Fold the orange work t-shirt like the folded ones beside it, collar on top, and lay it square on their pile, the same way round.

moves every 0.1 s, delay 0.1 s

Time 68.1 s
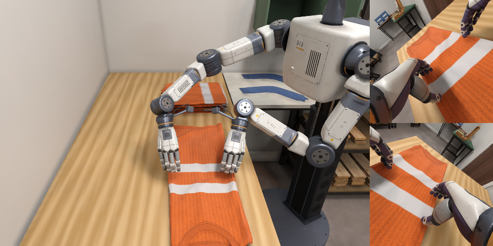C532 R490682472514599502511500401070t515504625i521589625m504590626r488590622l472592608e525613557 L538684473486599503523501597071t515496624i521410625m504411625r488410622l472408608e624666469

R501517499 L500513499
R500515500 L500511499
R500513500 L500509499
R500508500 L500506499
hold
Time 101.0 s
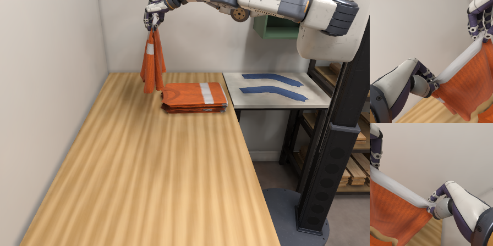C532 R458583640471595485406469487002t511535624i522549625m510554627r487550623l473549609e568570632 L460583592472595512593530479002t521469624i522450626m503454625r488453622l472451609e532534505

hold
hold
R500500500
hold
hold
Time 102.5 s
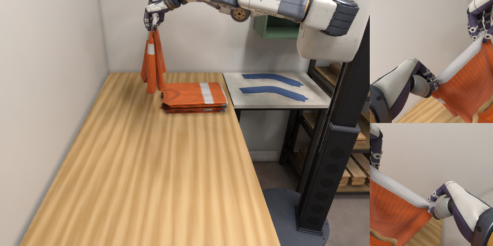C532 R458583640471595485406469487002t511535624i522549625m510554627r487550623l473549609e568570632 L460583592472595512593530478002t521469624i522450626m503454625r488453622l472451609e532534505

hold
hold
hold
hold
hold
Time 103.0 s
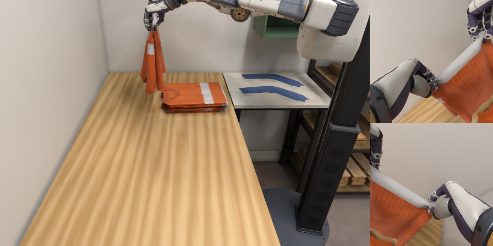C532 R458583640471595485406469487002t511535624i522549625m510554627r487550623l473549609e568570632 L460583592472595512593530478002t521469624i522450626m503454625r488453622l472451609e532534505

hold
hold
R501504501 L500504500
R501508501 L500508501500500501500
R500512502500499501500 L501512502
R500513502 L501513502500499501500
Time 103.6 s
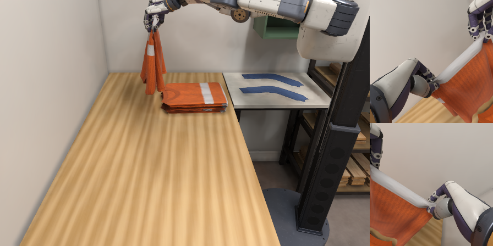C532 R458585640471595485406469487002t511535624i522549625m510554627r487550623l473549609e569571632 L460585592471595512593531479002t521469624i522450626m503454625r488453622l472451609e532535506

R500514502500500501500 L501514502500499501500
R500513502500500502500 L501514502
R501514502500499502500 L502514502500500502500
R501515502 L502515501499499502500
R500515502500499502500 L502516501499499502500
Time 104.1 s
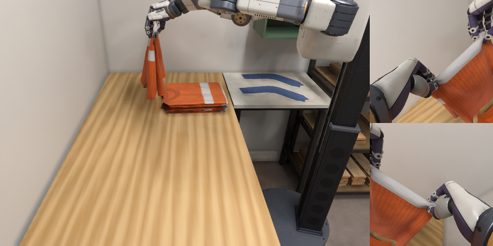C532 R458592641469594484407467485002t511535624i522549625m510554627r487550623l473549609e570575632 L460592593469594512592533480002t521469624i522450626m503454625r488453622l472451609e531539507

R500517502 L502516501500499502500
R502517501500499502500 L504516501500500502500e500505503
R504516501500500503500 L506517501500500502500
R509517501499500503500 L509516501500500503500
R513516502499500503500 L513516501500500503500
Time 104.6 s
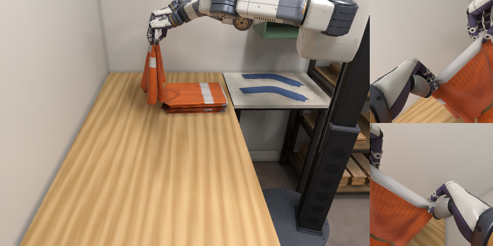C532 R458601642465592484408463485002t511535624i522549625m510554627r487550623l473549609e572581631 L462601594466593511591536481002t521469624i522450626m503454625r488453622l472451609e532542509

R515514501500500503500 L515514501499500503500
R517511501500500503500 L516512501499500503500
R519508501500500503500 L518509501500500503500
R521507502 L520506501500500502500e500497499
R522506502499500502500 L522505502500500502500
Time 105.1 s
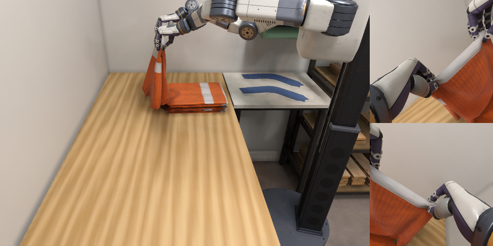C532 R466607642460590484410458485002t511535624i522549625m510554627r487550623l473549609e581593633 L470607594461591511589541480002t521469624i522450626m503454625r488453622l472451609e531545508

R523505502499500503500 L523505502499500502500
R523506502 L524507502499500502500
R522507501500499502500 L523507502500500502500
R521508502500499502500 L521508501500500502500
R521510502 L520509501500500502500e501503504
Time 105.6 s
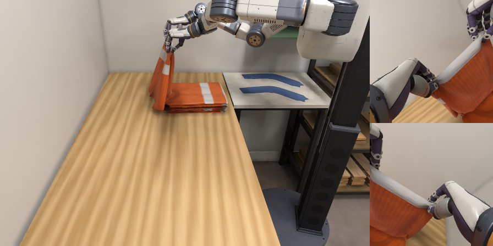C532 R479611643457588483412454485001t511535624i522549625m510554627r487550623l473549609e595605636 L482611595457590510587544480002t521469624i522450626m503454625r488453622l472451609e531546509

R520510502500500502500 L520510501e501504506
R520511502 L520511502499500501500e501510503
R519512502499500501500 L519512501499500501500e500518500
R518512501499500501500e519514501 L518512501500500502500e501516501
R517511501500500502500 L517511501500500502500e502510504
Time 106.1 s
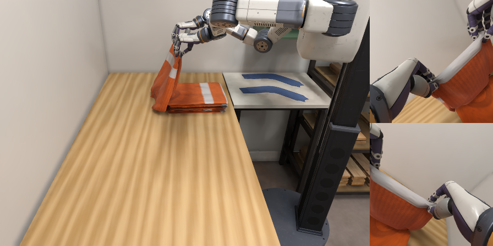C532 R488616644455587483414452485001t511535624i522549625m510554627r487550623l473549609e603611637 L491616596455589510586546480002t521468624i522450626m503454625r488453622l472451609e532550510

R517510502 L517510501e502513504
R517512501 L518512501500500501500e502521501
R516511502499500501500 L516511501500500501500e502521501
R514509501 L514510501e502518499
R513511501 L513511501e503521500
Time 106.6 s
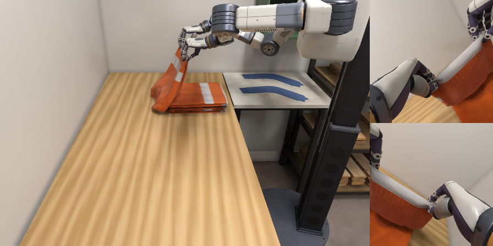C532 R496621645452586483415450486001t511535624i522549625m510554627r487550623l473549609e613615636 L499621597452587510585549480002t521468624i522449626m503454625r488453622l472451609e533558510

R512509501 L513510501e503520499
R512509501 L512509500500500501500e503516499
R512509501500499501500 L512509500e503516499
R511509501 L510508501e504516500
R509508501 L509508501e504514500
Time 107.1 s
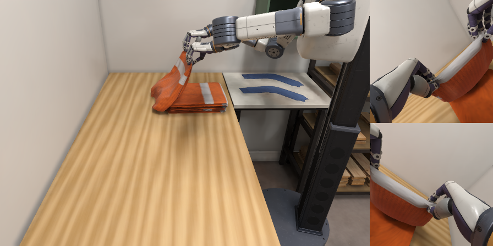C532 R502626645451586482415449485001t511535624i522549625m510554627r487550623l473549609e620618636 L506626597452587510585549480002t521468624i522449626m503454625r488453622l472451609e534567510

R507507501 L508508500e504513501
R505504501
L502501500
hold
R500500500
hold
L500500500
hold
R500500500
hold
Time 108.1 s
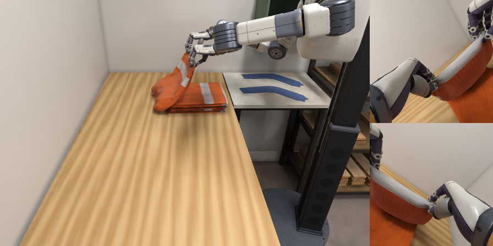C532 R505629645451586482415449485001t511535624i522549625m510554627r487550623l473549609e623619636 L508628597452587510585549480002t521468624i522449626m503454625r488453622l472451609e536572510

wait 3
R504502500 L503502500499501501500e501504499
R507505500 L507505500e503510499
R510508501 L510507500499501500500e504513499
R511509501 L510507501499501500500e504513499
R512510501500500501500 L511509501499502500500e504511500
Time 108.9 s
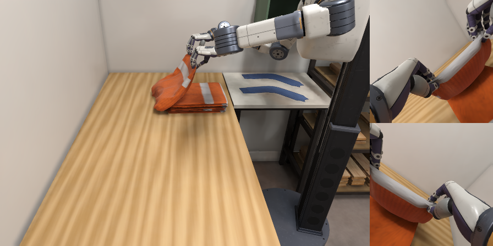C532 R508631645451586482415449485001t511535624i522549625m510554627r487550623l473549609e627620635 L511631597451587509584550478002t522468624i522449626m503454625r488453622l472451609e537576510

R513511501 L512510501499502500500e505514499
R514511502 L513510501499502500500e507518498
R515513501 L513512501498503501500e507517498
R515513501 L514512501498503501500e508517498
R515514501500500501500 L515513501498503500500e510520498
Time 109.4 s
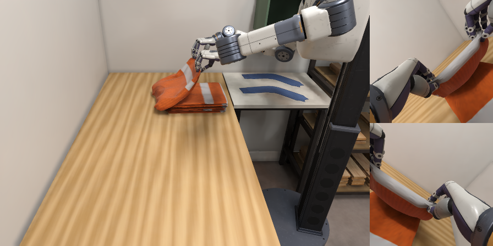C532 R514637646451585482416448485001t511535624i522549625m510554627r487550623l473549609e632622634 L517636598451587509583550474002t522468624i522449626m503454625r488453622l472451609e539583509

R516515502 L516514501499502500500e512524496
R516516502 L515515500498503501500e513524496
R516516502 L516517501498503501500e514524497
R517517501 L516517501498503500500e515523497
R517518501500500501500 L516517501499503500500e516523497
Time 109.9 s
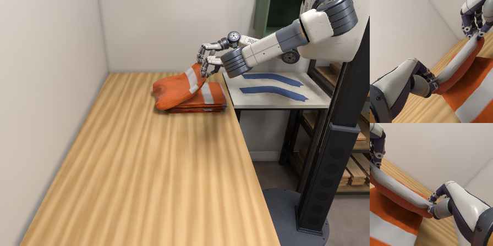C532 R522644647450585482416447485001t511535624i522549625m510554627r487550623l473549609e640624631 L525643598451587509581549469002t522468624i522449626m503454625r488453622l472451609e545594508

R517518501 L516517501498503501500e516522496
R516518501 L516518501498503501500e517522497
R516518501 L517518501498503500500e519522497
R515518502 L516518501499503500500e519521496
R516518502500500501500 L516519501499503500500e520520496
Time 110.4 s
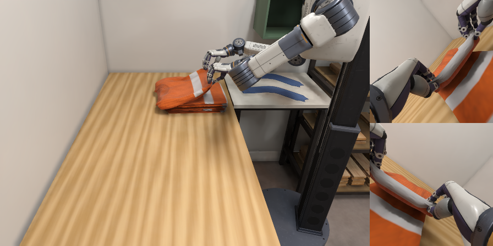C532 R530654647449584482417446485001t511535624i522549625m510554627r487550623l473549609e647625628 L533652599451587508579548463001t522468623i522449626m503454625r488453622l472451609e554605506

R515518501 L515519501499502501500e521520497
R514518501 L515518501499501501500e523519498
R513518501 L514518501e524518498
R513518501500500501500 L513519501e524517498
R512517501 L513518501500501501500e524516499
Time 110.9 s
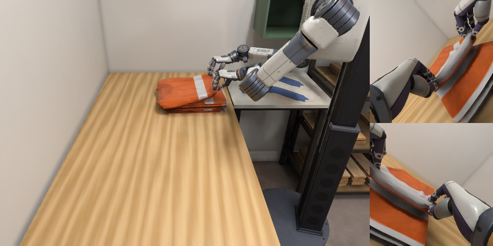C532 R538663648448584482418445485001t511535624i522549625m510554627r487550623l473549609e652626623 L540662600450586508578549460001t522468623i522449626m503454625r488453622l472451609e565615505

R511515501 L513517501e523514499
R511514502 L512516500500500501500e518510501
R511514501 L511515500e513507502
R510513501 L511513501e512506502
R509511501 L510512501e513506501
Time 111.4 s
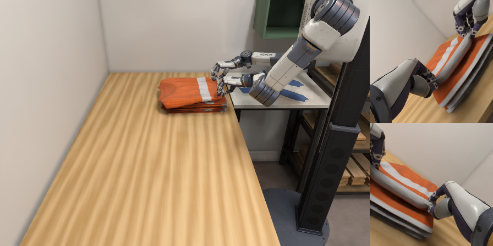C532 R543670648447583483418445485001t511535624i522549625m510554627r487550623l473549609e654627620 L546670600449586508577550460001t522468623i522449626m503454625r488453622l472451609e575621505

R508510501 L510510501e513506501
R508509501 L508509500e512505500
L506507500
R503504501
hold
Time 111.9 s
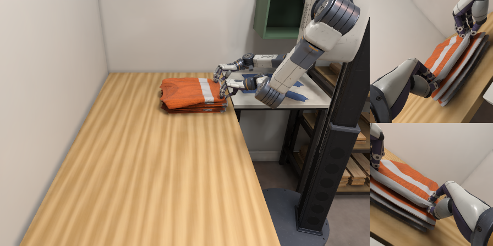C532 R546673648446583482418444485002t511535624i522549625m510554627r487549622l473549609e655628618 L549673600448585509577551461002t523469624i522449626m503455625r488453622l472451609e581624506

hold
hold
hold
hold
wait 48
Rt509541479i496476488m495485492r500499499l500501500 L500503500t498462482i496525487m502509495r499499500l500499500
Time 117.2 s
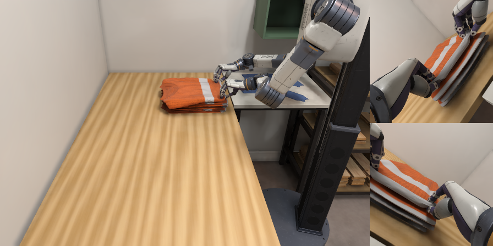C532 R546673648446583482418444486002t511535624i522549625m510554627r487549622l473549609e655628618 L550673600448585509577551460002t523469624i522449626m503455625r488453622l472451609e581624506

R501501501500500498500t506527489i498489495m495494495r500506500l499506501 L500502500500500498500t496474490i498513494m501499498r499492501l499494501
R501500501500500497500t504502499i499509500m498509499r499518501l498518501 L501500500500500497500t493496498i499492499m501488499r499481501l498484501
R501499501500500497500t504488500i500520500m501513499r499521500l499523500 L501499500500500496500t492509501i500481500m500478501r499479500l500479500
R500497500500500497500t504485501i499520500m500515499r501515500l501517499 L500497500499500496500t493512501i500481500m500481500r501485500
R499495500501500497500t502486500i499517498m500511499r501508499 L499496500500500496500t495513501i500484499m500484501r501492499
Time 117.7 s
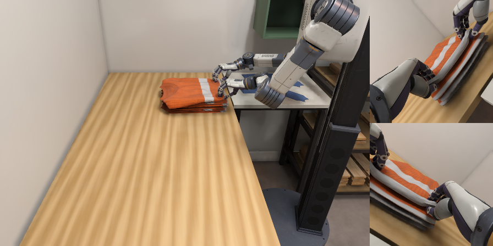C532 R547673648450585482416447486025t515527624i521567626m504567625r487569622l471571610e656627620 L550673600452587509579547460026t516474624i521432626m504434625r487432622l471431610e581624505

R499495500501500497500t501494500i500506499m500505500l501503499 L499495499500500497500t499505500i500495499m500494500l501495499
R500495500500500497500t500499500i501500500m500501500 L500496499500500497500t501500500i500501499
R500496500500500497500i500498501 L500496500t501498500r500499500
R500498500m500499500 L500497501500500498500i500502500
R500499500500499499500
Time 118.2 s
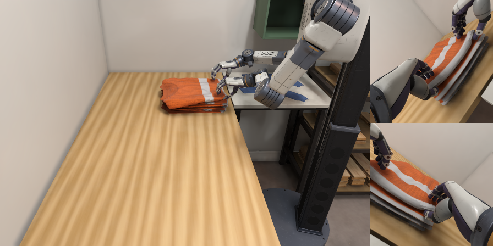C532 R547671648454587483414451485036t515521624i521572625m504572625r487572622l472574609e657626622 L550671600456589509581544460035t515478624i521428625m504428625r488428622l472426609e580624504

hold
hold
hold
R503497500500500499500t500498500i500503500m500503500r500503500l500503500 L503497499501500499500t500503500i500497500m500497500r500497500l500497500
R506493501500500498500t500492500i500508500m500509500r500509500l500509500 L506493499501500498500t500509500i500491500m500492500r500491500l500491500
R508490502501500497500 L508490499500500497500m500492500
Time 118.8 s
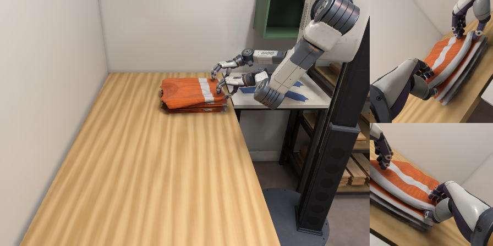C532 R547671648455587482414452485036t515521624i521572625m504572625r487573622l472575609e658625623 L551670600457590509581543461036t515478624i521428625m504428625r488427622l472425609e580624504

R508488502500500496500i500505500 L508488500500500496500
R507486501500500495500 L507486500500500495500
R505485501500500494500 L505485500500500494500
R503485500501500494500 L503485500500500494500e492497499
R502485500501500495500 L502485500501500495500e488494500
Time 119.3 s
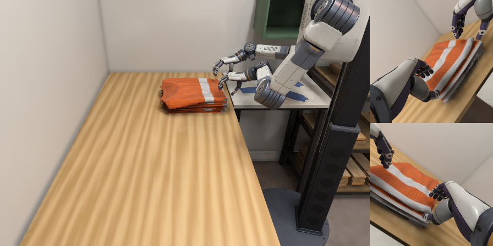C532 R551664649461591483410459485051t515514624i521580626m504580625r487581622l472583609e663622628 L554664600464593509584537461052t515487624i521420625m504420625r488419622l472417609e580624503

R501486500500500495500 L501487500501500496500e487493501
R501489500500500496500 L501489500500500496500e490494501
R500494500 Le494497501
L500497501500500499500
R500500500
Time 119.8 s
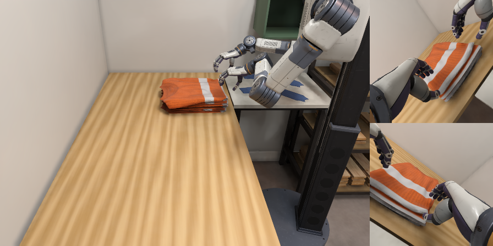C532 R552658649468593484407466484051t515514624i521580626m504580625r487581622l472583609e664619632 L555658600471595510587531461052t515487624i521420625m504420625r488419622l472417609e575622503

hold
hold
R499496500500501499500t500489500i500511500m500511500r500511500l500509499 L496493495500500498500t500511500i500489500m500489500r500489500l500490499
R498491500500502498500t500478500i500522500m500523500r500519500l500518495 L493486491500499497500t500522500i500477500m500477500r500481500l500481495
R496486500501503497500t500476499i500520499m500523500r500521500l500518494 L489480486500498496500t500523499m500477500r500479500l500482493
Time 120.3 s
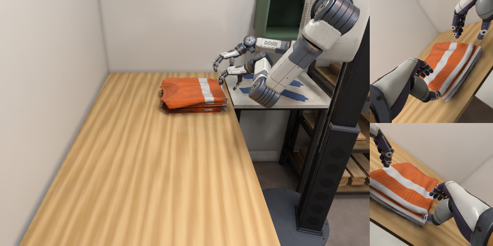C532 R552657649469594484407467485064t515508625i521587626m504587625r487587622l472589608e664619632 L555656599473596510587529461065t515493625i521413625m504413625r487413622l472410609e574622503

R495485500501503496500 L487479484500498495500
R494484500502503496500i500505499r500508500l500505498 L485477482500498494500i500495499r500492500
R494483500502503496500 L483477479499498493500e485494484
R493482500502504495500m500501500 L481482476499498493500m500499500e485494482
R492481500501504495500 L479487474499498493500e487495479
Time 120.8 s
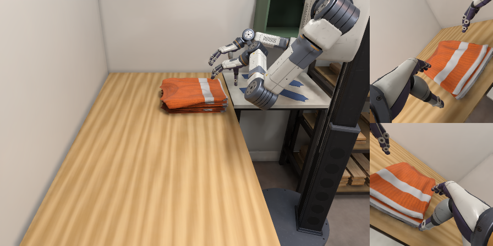C532 R549649649475596488404474490096t515488623i521605624m504606625r487607622l472602603e661618636 L547645589483598509591519464096t515512623i521394624m504394625r487393622l473399604e567619494

R490480501502505495500 L478492471499497494500e489496477
R490481501502505495500 L478494470498497495500e490495476
R489481500502505495500 L476496467498496496500e491495475
R489482500502505495500 L475496467498496497500e492494474
R488482500503506495500 L475497466498496497500
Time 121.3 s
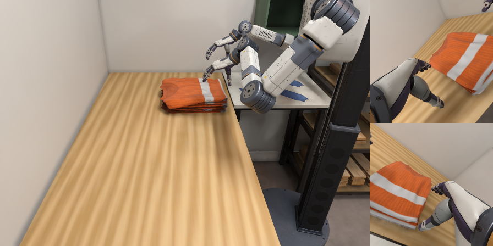C532 R545640650483598493402482497096t515488623i521606624m504606625r487607622l472602603e655617640 L537642575491599506594510469096t515512623i521394624m504394625r487393622l473399604e563617484

R488483500503506495500 L476498466498497496500
R488485500502505495500 L477499466497497496500
R488486501502505495500 L477499467498497497500
R488488501502505496500 L479499470498497497500
R489489500502504497500 L480500472498497497500e495490478
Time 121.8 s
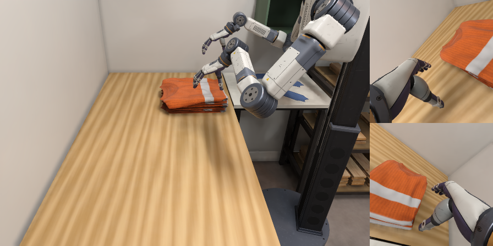C532 R538631651491600499401491507096t515488623i521606624m504606625r487607622l472603603e642616644 L524641556497600502597503474096t515512623i521394624m504394625r487393622l473399604e560614468

R491491500501503497500 L483499475498498498500
R492492500501503497500 L485500478499498498500
R495496500 L492500487
R498498500
hold
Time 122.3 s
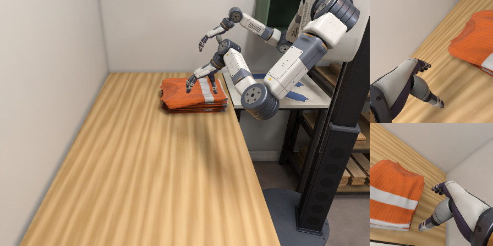C532 R535628650495600501401495511096t515488623i521606624m504606625r487607622l472603603e636615645 L518641547500600500597500477096t515512623i521394624m504394625r487393622l473399604e559611462

hold
hold
hold
hold
hold
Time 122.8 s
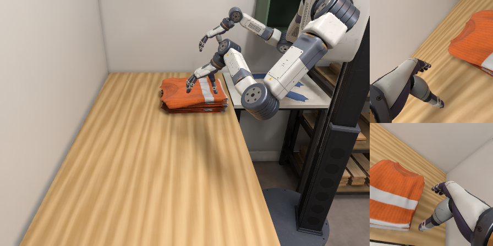C532 R535628651495600501401495511096t515488623i521606624m504606625r487607622l472603603e637615645 L518641548500600500597500477096t515512623i521394624m504394625r487393622l473399604e559611462

hold
hold
hold
hold
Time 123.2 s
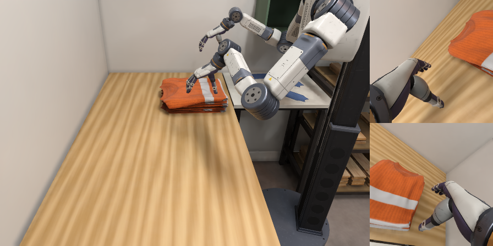C532 R535628651495600501401495511096t515488623i521606624m504606625r487607622l472603603e637615645 L518641548500600500597500477096t515512623i521394624m504394625r487393622l473399604e559611462

hold
hold
hold
hold
hold
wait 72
done
